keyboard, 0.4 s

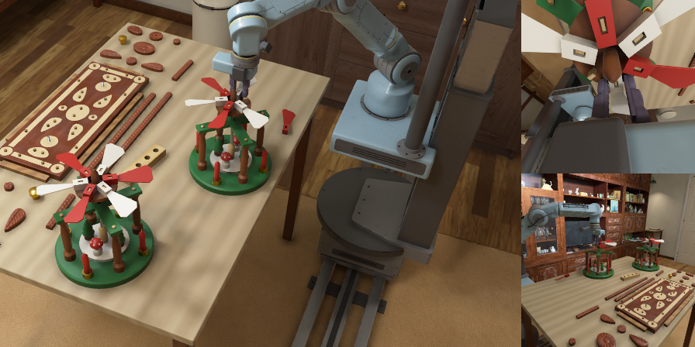R 27 934 1265, 1 100 0, -93 0 36, 21. Base. Camera 1163, 5 69 72, 100 -8 0

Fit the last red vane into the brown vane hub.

> d15 r30 w11 z7
